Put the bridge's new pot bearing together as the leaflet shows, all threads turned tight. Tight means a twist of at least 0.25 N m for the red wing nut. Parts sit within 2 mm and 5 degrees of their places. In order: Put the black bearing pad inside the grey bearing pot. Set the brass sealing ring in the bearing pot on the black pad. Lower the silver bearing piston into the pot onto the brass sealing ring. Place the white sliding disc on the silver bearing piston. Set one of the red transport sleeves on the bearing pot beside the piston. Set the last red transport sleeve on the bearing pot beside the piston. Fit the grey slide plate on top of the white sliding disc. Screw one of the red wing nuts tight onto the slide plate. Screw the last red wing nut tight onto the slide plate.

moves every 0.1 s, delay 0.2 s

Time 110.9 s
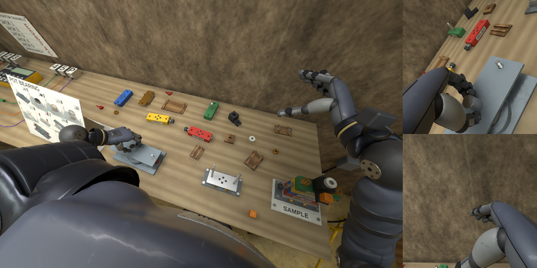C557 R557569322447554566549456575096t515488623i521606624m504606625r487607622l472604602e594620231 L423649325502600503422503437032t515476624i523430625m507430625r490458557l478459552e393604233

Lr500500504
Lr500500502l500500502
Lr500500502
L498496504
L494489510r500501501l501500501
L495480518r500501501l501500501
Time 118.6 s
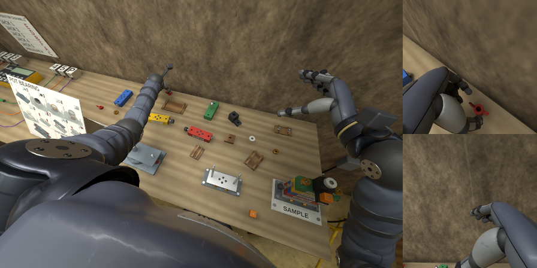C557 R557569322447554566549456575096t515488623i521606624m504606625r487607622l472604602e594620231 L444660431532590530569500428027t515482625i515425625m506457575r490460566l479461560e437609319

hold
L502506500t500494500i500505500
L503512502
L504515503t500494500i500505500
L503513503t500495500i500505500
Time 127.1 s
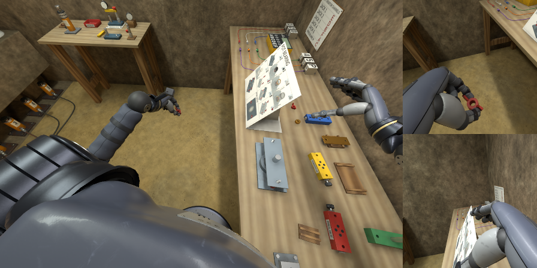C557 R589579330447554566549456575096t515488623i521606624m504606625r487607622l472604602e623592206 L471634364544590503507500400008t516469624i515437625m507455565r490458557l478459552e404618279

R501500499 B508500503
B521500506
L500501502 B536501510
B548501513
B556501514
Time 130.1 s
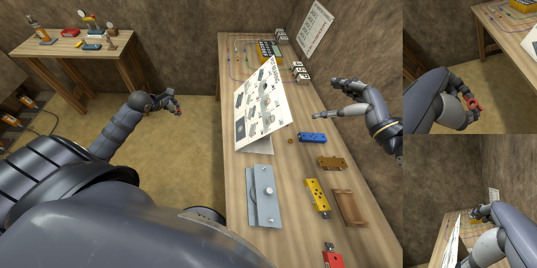C557 R589580329447554566549457575096t515488623i521606624m504606625r487607622l472604602e624592211 L472634364544590502506500400008t515469624i515437625m507455565r490458557l478459552e403618278

L500500500 B476502428
B478501435
B480501443
B484501453
L498500500 B489501465
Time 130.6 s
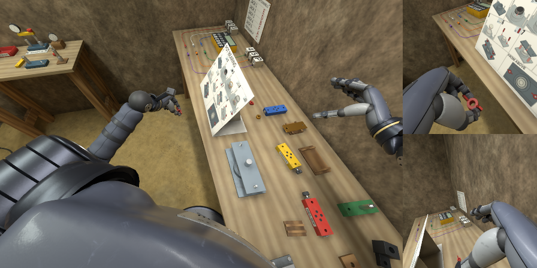C557 R589579329447553566549456575096t515488623i521606624m504606625r487607622l472604602e624592210 L472633365544590503506500400008t515469624i515437625m507455565r490458557l478459552e403618279

R499500502 B494500481
L499501502 B498500490
R499501503 L498501502 B500500483
L499501501 B500500465
R501500499 L502499499 B500500448
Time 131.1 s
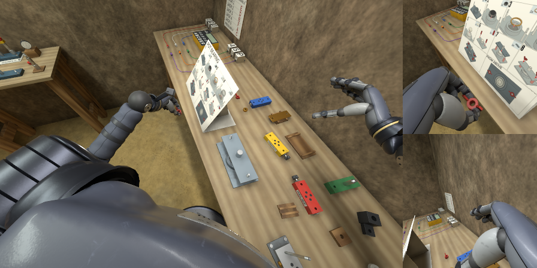C557 R589579329447553566549456575096t515488623i521606624m504606625r487607622l472604602e624592207 L472634365544590503506500400008t515469624i515437625m507455565r490458557l478459552e404618279

R503500496 B500500442
B500500447
R500500500 B500500462
L498501501 B500500481
R497499502 L497501501
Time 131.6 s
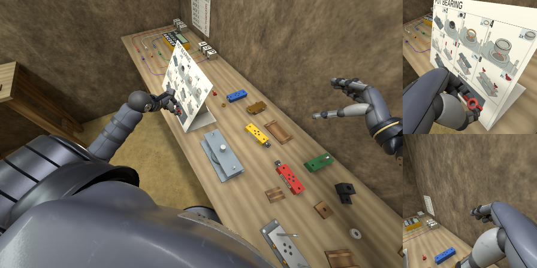C557 R589580329447553566549457575096t515488623i521606624m504606625r487607622l472604602e623592209 L472633365544590503506500400008t515469624i515437625m507455565r490458557l478459552e402618278

R497499502
hold
hold
R501501499
hold
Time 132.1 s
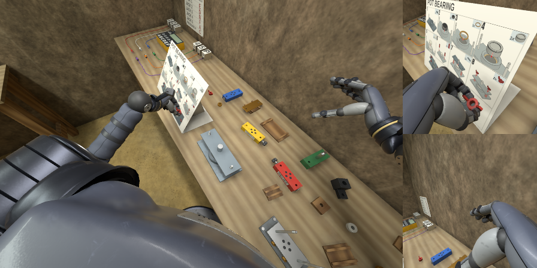C557 R589579330447554566549456575096t515488623i521606624m504606625r487607622l472604602e624592207 L472634364544590503506500400008t515469624i515437625m507455565r490458557l478459552e404617279

L499500500
hold
hold
hold
L500487500500501500500
L502475498500503500500
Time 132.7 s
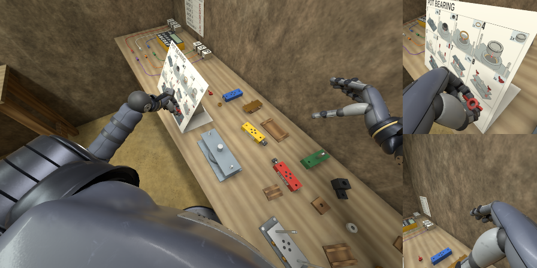C557 R589579330447554566549456575096t515488623i521606624m504606625r487607622l472604602e623592207 L471634365544590503506500400008t515469624i515437625m507455565r490458557l478459552e404617279

L515479486500509500500t502493499i501509498
L529492471500515500500i501508498
L536501464500517500500
L537504462500518500500t501491498i501509498
L537506463500518500500t501490497i501510497m500500499r500499499l500499499
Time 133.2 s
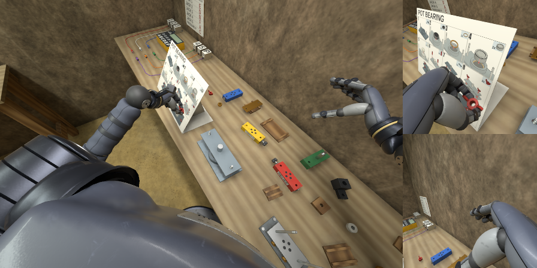C557 R589579329447554566549456575096t515488623i521606624m504606625r487607622l472604602e624592207 L478627358544590497494500400008t516469625i515437626m507455565r490458557l478459552e403616282

L537507463500518500500t501491498i501509498
L537507464499518500500t501490497i502510497
L537506463499518500500t501489497i502512496m500500499
L537507463500518500500t501487496i502513495
L537507463500518500500t501489497i501511497r500500499
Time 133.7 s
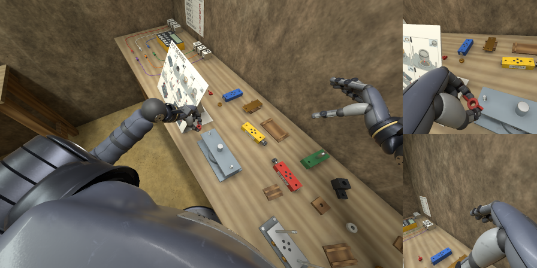C557 R589579330447554566549456575096t515488623i521606624m504606625r487607622l472604602e624592207 L497630338540590483462500408008t516469625i515437626m507455564r490457557l478458551e406618283

L537506463500518499500t501487496i502512496
L537507463499518500500t501486496i502514496
L537507463499518500500t501485496i502515495
L536508465500517500500
L529513472500516500500
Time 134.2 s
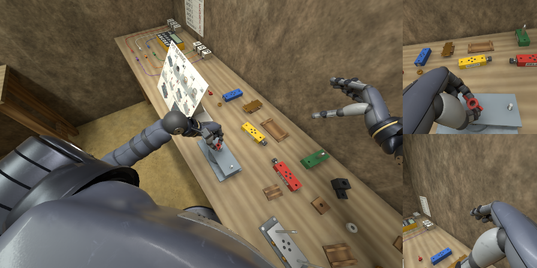C557 R589579330447554566549456575096t515488623i521606624m504606625r487607622l472604602e623592207 L517634318532590471434499425007t516468625i515438625m507455563r490457556l478458551e416622286

L520518481500513500500
L509518490500508499500
L502516497
L499510500499501500500t502490497i502511497
Lt501494498i501507498
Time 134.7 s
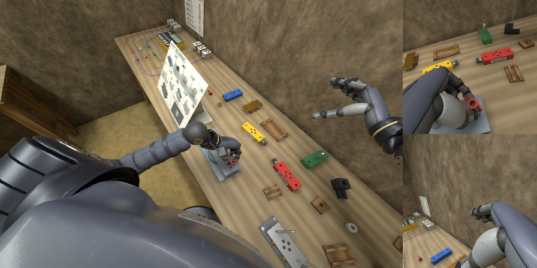C557 R589579330447554566549456575096t515488623i521606624m504606625r487607622l472604602e623592207 L530641305524590464417499444007t515468625i515438625m507455563r490457556l478458551e425626288

Lm500500501r500500501
Ll501500501
Lm500500502
hold
L499499500
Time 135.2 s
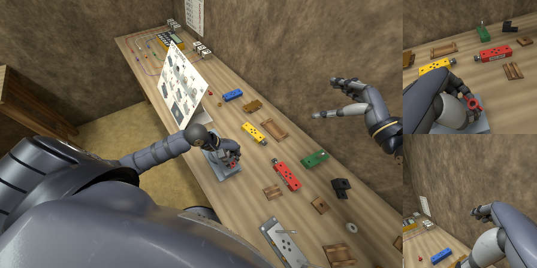C557 R589579330447554566549456575096t515488623i521606624m504606625r487607622l472604602e623592207 L530643305523590463416499445008t516469625i515438625m507456564r490457557l479458552e425626288

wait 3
L501502500501500500500
L501505501
L501507500
L500508500
L500509500
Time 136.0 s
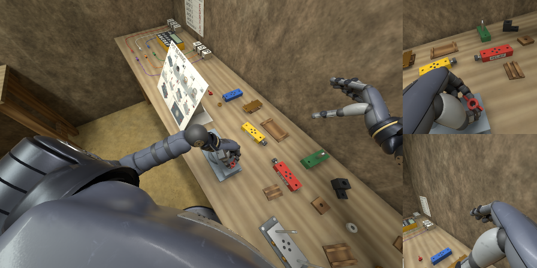C557 R589579330447554566549456575096t515488623i521606624m504606625r487607622l472604602e623592207 L530645305523590464416499445008t516469625i515438625m507455565r490457557l479458552e425626287

L500509500
L500508500
L500506500
L500505500
L500503500
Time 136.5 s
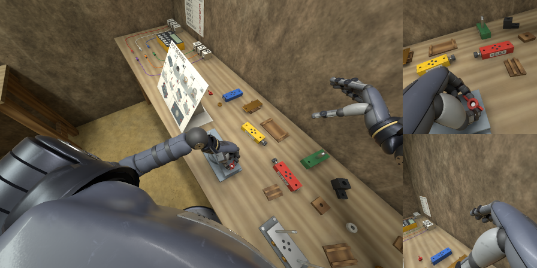C557 R589579330447554566549456575096t515488623i521606624m504606625r487607622l472604602e623592207 L530649305523590464416499445008t516469625i515438625m507455565r490457557l479458552e424626286

Lt500492498r500501501l500501501
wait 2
Lt500496499i500503499
Lt501500500i500500501r500499499l500499499
Lt500502500i500499500
Lt500503500i500498500
Lt500504500i500496499
Lt500507500i500492500m500500502r500500502l501501502
Lt500510500i500489500m500499503r500502504l501502503
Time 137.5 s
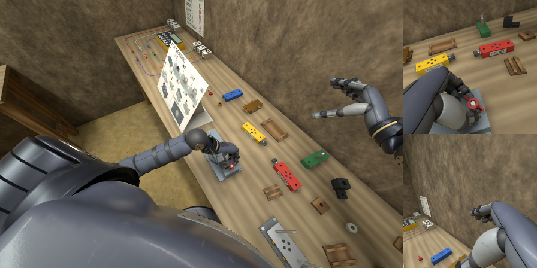C557 R589579330447554566549456575096t515488623i521606624m504606625r487607622l472604602e623592207 L530650305523590464416499445011t516472625i515436626m507455565r490457557l478458552e424626286

Lm500501506r499500504l500501502
Lt499505500m500501506r500502505l501502503
Lr500501505l501502503
Lm499500503
Ll500500502
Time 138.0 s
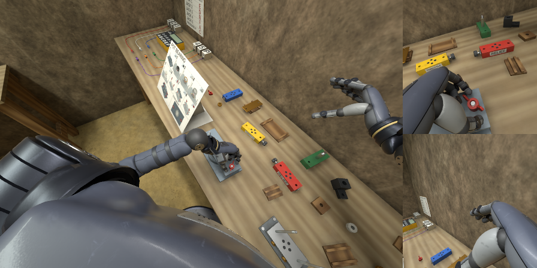C557 R589579330447554566549456575096t515488623i521606624m504606625r487607622l472604602e623592207 L530650305523590464416499445027t516482625i515424625m507456571r490458562l479460555e424626285

hold
Lm500500501
L500499499503500501500l500499501
L500496499508501504500
L501494498511501507500
L501494498512500508500
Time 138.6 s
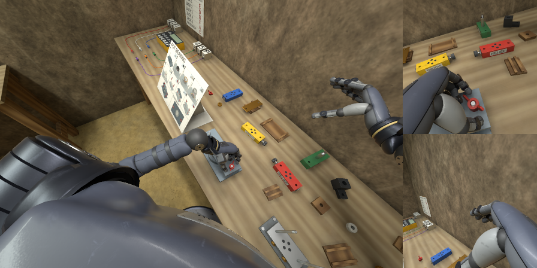C557 R589579330447554566549456575096t515488623i521606624m504606625r487607622l472604602e623592207 L530650305523591465416500445028t515483625i515424625m506456574r490459566l479461559e424626285

L502492497512500508500
L502486497513500508500
L496485500513500508500
L488488502512500508500
L481495502510500507500
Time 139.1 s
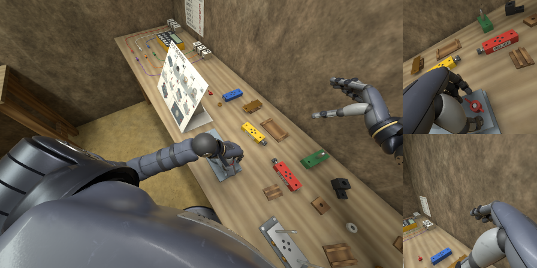C557 R589579330447554566549456575096t515488623i521606624m504606625r487607622l472604602e623592207 L530646305510599486416500446028t515483625i515424625m506456574r490459566l479461559e431627287

L479501499
L484508498
L493514499500500501500
L504514501
L514508502500499500500
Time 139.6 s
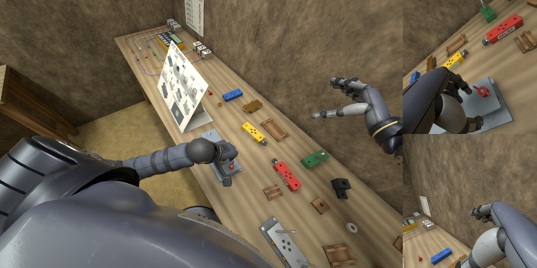C557 R589579330447554566549456575096t515488623i521606624m504606625r487607622l472604602e624592207 L522644305501600499416500446028t515483625i515424625m506456574r490459566l479461559e427626287

L519502499500498500500
L519500492500497500500
L515500484i500498500
L508500479500498499500
L499500478500498500500
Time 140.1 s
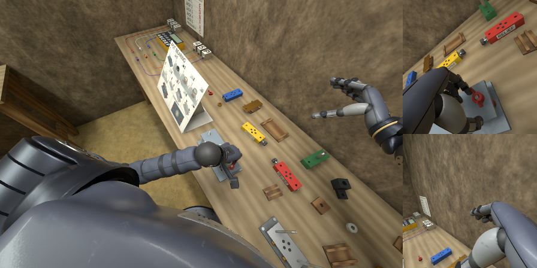C557 R589579329447554566549456575096t515488623i521606624m504606625r487607622l472604602e624592207 L529648304500600499418499443028t515483625i515425625m506456574r490459566l479461559e434629284

L491500480500498500500
L485500485500498500500
L480501492500498500500
L479501501500498500500i500505500
L481500510500498500500i500507500
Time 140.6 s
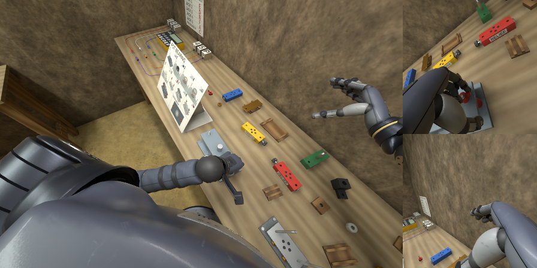C557 R589579330447554566549456575096t515488623i521606624m504606625r487607622l472604602e623592207 L526648295500600500420500440030t515483625i515420625m506456574r490459566l479461559e432630279

L487500517500498500500i500507500
L494501522500497501500
L503501523500497501500
L512500520500497500500i499500500
L517501513i498497500
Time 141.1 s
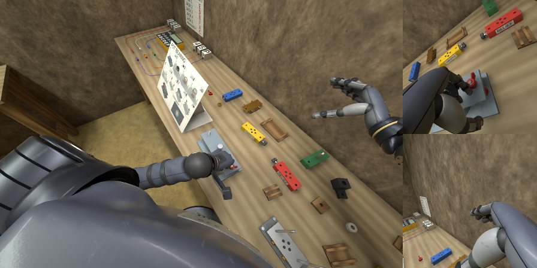C557 R589579330447553566549456575096t515488623i521606624m504606625r487607622l472604602e624592207 L519648300500600499422500437027t515483625i516427626m506456574r490459566l479461559e424628280

L521501506500497500500i498495500
L521501497i498493500
L518499488500498500500i499494500
L511499481501498500500i500495500
L503500478500497500500
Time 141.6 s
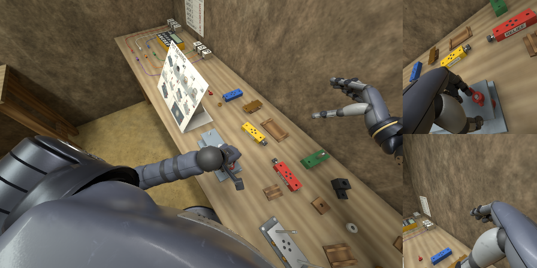C557 R589579329447554566549456575096t515488623i521606624m504606625r487607622l472604602e624592207 L528649304500600499425500434027t515483625i514426625m506456574r490459566l479461559e436631280

L495500479500498500500i501499500
L487500483500498500500
L482500490500498500500i502504500
L479500498500498500500
L480500507500498500500i501507500e480494505
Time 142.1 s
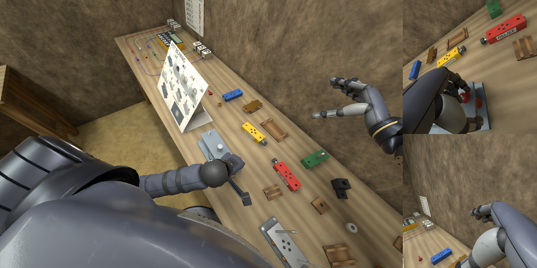C557 R589579330447554566549456575096t515488623i521606624m504606625r487607622l472604602e623592207 L527649295500600500428500430031t515483625i514417625m506456574r490459566l479461559e433632274

L484501515500498501500i500508500
L491501521500497501500i499507500
L500501523500497500500
L508500521500497500500
L515500516500497500500i498498500
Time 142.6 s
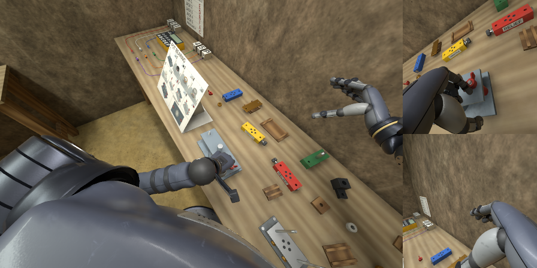C557 R589579330447554566549456575096t515488623i521606624m504606625r487607622l472604602e624592207 L520649299500600499430500428027t515483625i517426625m506456574r490459566l479461559e428630276

L520501509i498495500
L522501500500498500500i498493500
L519500491500497500500i499493500
L514500484
L507500479500498500500i500497500
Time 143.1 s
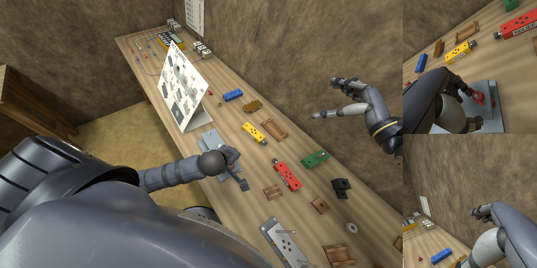C557 R589579329447554566549456575096t515488623i521606624m504606625r487607622l472604602e624592207 L528649304500600499433500425026t515483625i514427625m506456574r490459566l479461559e437631278

L498500478500498500500i501499500
L490500481500498500500
L484500487500498500500i502503501
L480500495500498500500i501506501
L479501504500498500500i501508500e479496503
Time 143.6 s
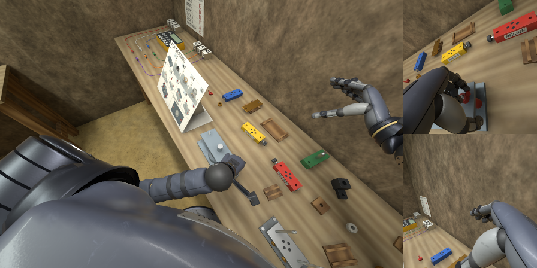C557 R589579330447554566549456575096t515488623i521606624m504606625r487607622l472604602e623592207 L529649295500600500437500422031t515483625i514418625m506456574r490459566l479461559e439633272

L482501512500497501500i500509500e483495508
L488500519i499507499e490496509
L496500522500497500500e499498509
L504501522
L512501518500497500500i498497500
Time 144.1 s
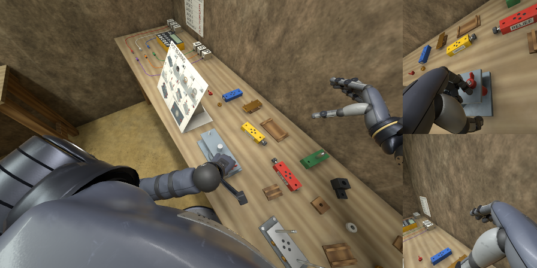C557 R589579330447554566549456575096t515488623i521606624m504606625r487607622l472604602e623592207 L521649297500600499439500420027t515483625i516427626m506456574r490459566l479461559e431631273

L519501512500497501500i498495500
L522500504500497500500i499493501
L521500494500498500500i500494501
L516500486500498500500i500495500
L510500480500498500500i500497500
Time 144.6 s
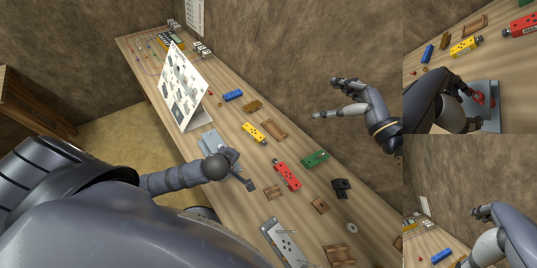C557 R589579329447554566549456575096t515488623i521606624m504606625r487607622l472604602e624592207 L527649304500600499443499418026t515483625i514427625m506456574r490459566l479461559e439632275

L501500479500498500500i501499500
L493500480500498500500
L486500485500498500500i501503500
L481500491500498500500i501505500
L479501500500498500500i501507500e479497501
